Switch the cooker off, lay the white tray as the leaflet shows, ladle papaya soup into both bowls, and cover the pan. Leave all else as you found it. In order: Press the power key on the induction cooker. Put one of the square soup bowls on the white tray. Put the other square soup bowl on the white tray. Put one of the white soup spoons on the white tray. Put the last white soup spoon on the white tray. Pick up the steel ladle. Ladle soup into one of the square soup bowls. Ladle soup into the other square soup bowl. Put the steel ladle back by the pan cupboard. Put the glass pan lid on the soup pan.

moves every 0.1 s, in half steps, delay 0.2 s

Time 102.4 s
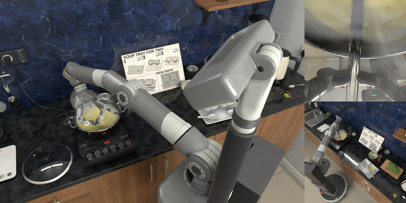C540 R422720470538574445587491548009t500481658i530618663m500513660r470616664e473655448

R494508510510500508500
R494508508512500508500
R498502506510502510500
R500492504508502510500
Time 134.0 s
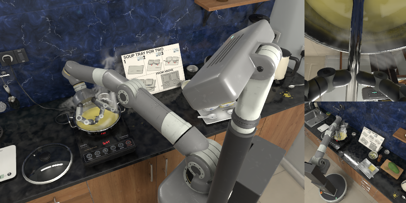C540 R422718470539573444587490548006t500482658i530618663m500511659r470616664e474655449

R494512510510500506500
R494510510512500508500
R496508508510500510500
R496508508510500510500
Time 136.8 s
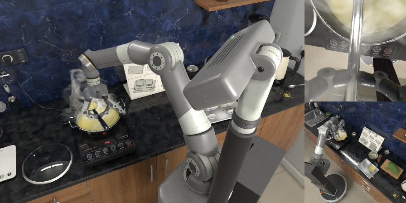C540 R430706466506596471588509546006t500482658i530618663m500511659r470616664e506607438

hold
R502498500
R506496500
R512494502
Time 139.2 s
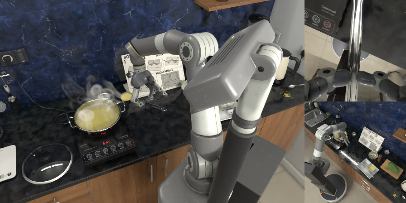C540 R488700486514596475569508572006t500482658i530618663m500511659r470616664e532595430

R590510541502482500500
R590514543502482500500
R590514543500482498500
R590516545500482498500e528510518
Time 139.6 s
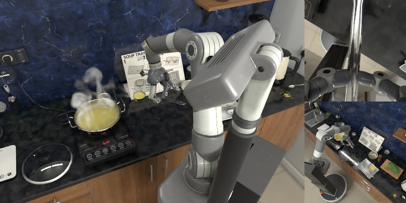C540 R506702494517596477559509580006t500482658i530618663m500511659r470616664e537595431

R590516545502482500500
R590514543502482500500
R586514543502482500500
R586516545502482500500
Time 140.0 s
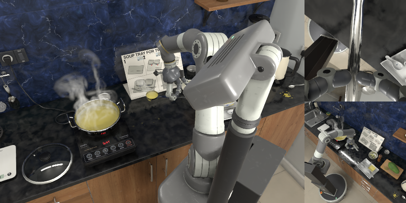C540 R526706504520596479548509587006t500482658i530618663m500511659r470616664e542597435

R586516545502482500500
R588516545502482500500
R584516545502482500500e534520526
R584516545500482500500
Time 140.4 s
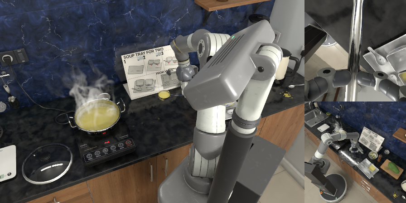C540 R547710515523596483533509594006t500482658i530618663m500511659r470616664e548600439

R584516545502482500500
R582516545502482500500
R582514545502482500500
R582516547502482500500
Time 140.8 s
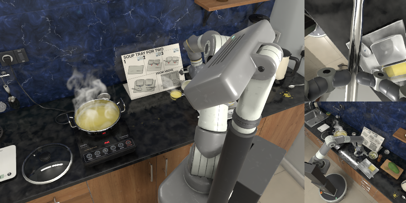C540 R564713524525596486522509597007t500482658i530618663m500511659r470616664e555605445

R580518545502484500500
R576518543502484500500e538534526
R572518541502484500500
R570520539502486500500
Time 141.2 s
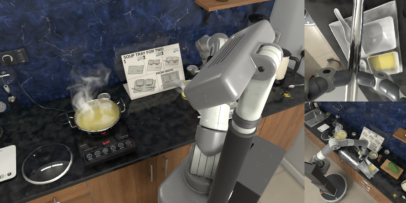C540 R582717534527596489509509599007t500482658i530618663m500511659r470616664e561611451

R566524535502486500500
R562526532502488500500
R560526530502490500500
R556528528500490500500
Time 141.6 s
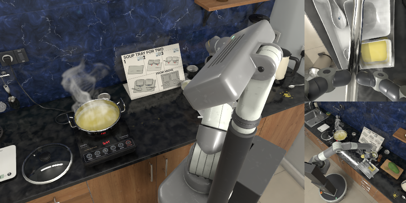C540 R599723544528596493496509600007t500482658i530618663m500511659r470616664e568619457

R556530526500490500500
R554528526502490500500
R552526524502492500500
R540516520504492494500
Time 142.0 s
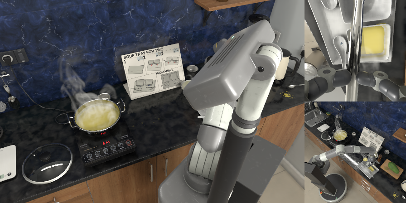C540 R612730550529596494489509599007t500482658i530618663m500511659r470616664e573629462

R526502514506494488500e504504504
R506482506508496480500e484476494
R492468500510496472500e462456490
R478460498510498468500e448450488
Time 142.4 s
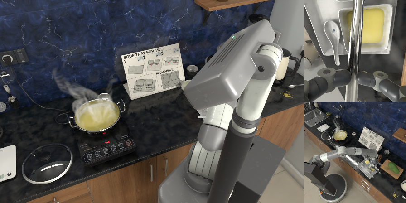C540 R620732555535594498484508598007t500482658i530618663m500511659r470616664e576635465

R472460494510498468500
R470462492510498468500
R470464490508500468500
R466466492508500466500
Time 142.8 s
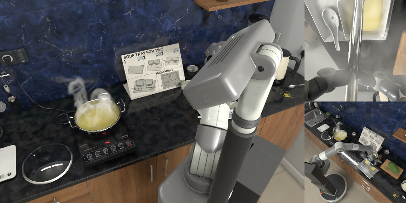C540 R616724554556583506484503599007t500482658i530618663m500511659r470616664e566625462

R464468492508498466500
R462470492508498466500
R462472492508500466500
R458476492506502466500
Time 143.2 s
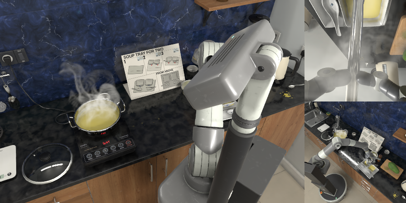C540 R610718553572568512483501599007t500482658i530618663m500511659r470616664e552619460

R456478492504502466500
R454480492504500466500
R454484492506500466500
R456488492506500466500
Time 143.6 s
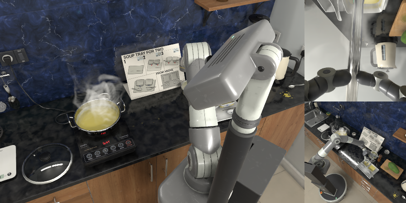C540 R601711551588545515483499599007t500482658i530618663m500511659r470616664e537620461

R458490494504502468500
R464492494504502472500
R472494494502500478500
R482498496502500486500e480520508
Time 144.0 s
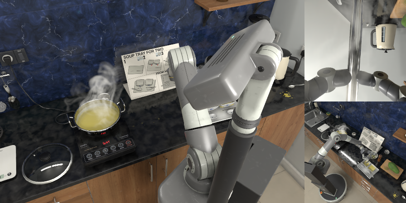C540 R592708549596522517483499599006t500482658i530618663m500511659r470616664e524626464

R490500498502500492500
R496500498500502496500
hold
hold
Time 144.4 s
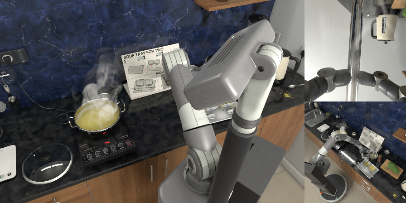C540 R588707549598513517483498598006t500482658i530618663m500511659r470616664e518630465

hold
hold
R510500502498500506500
R522500504496500516500
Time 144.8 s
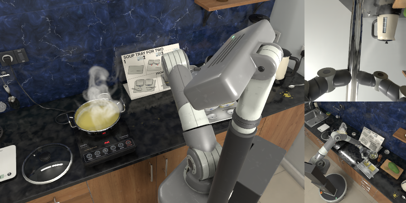C540 R588707548598512517483499599006t500482658i530618663m500511659r470616664e518631465

R542500506494500530500
R558504506494500542500
R568512509492500554500
R572520511492500560500
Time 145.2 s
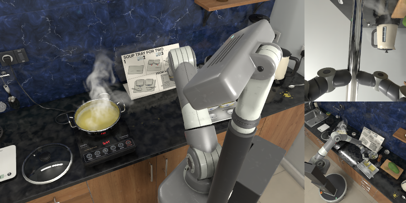C540 R594708550595528516484500599006t500482658i530618663m500511659r470616664e524626464

R570526513492498562500
R564532511492498562500
R544532504492502560500
R520530496492506556500
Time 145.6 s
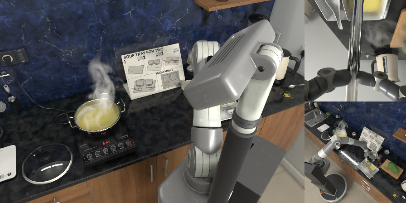C540 R609714552574566512484501599006t500482658i530618663m500511659r470616664e546618460

R482520484492508550500e570508489
R446508468490514542500e542500486
R416496455490518534500
R396488447490520526500
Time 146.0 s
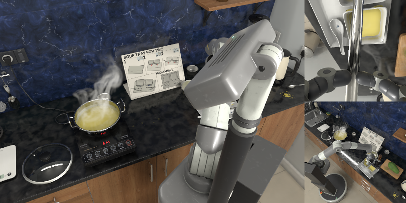C540 R609720550545589503489502599006t500482658i530618663m500511659r470616664e565619458

R390484441492524518500
R388480437494526512500
R387478435496524506500
R387478435498524502500e462460464
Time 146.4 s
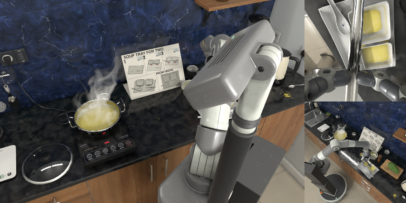C540 R590718539530595493502507600006t500482658i530618663m500511659r470616664e563614453

R385476435498526502500e464464466
R385476435498526502500e460468466
R382476437498526502500e460472468
R380476437498526502500
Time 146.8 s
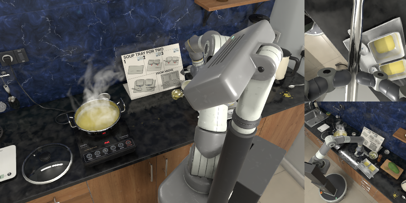C540 R563713524526596487522507597006t500482658i530618663m500511659r470616664e554605445

R379476435498526502500
R381478435498524500500
R378476437498524500500
R376476439498526502500
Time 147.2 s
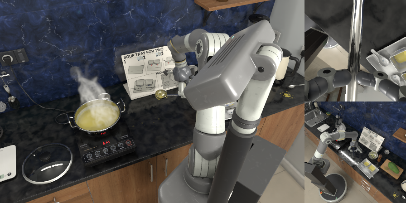C540 R540708511523596483538507592006t500482658i530618663m500511659r470616664e545598437

R376478441498526502500e472492484
R376478441498524500500e472496490
R376480441498522498500
R376482441498522498500
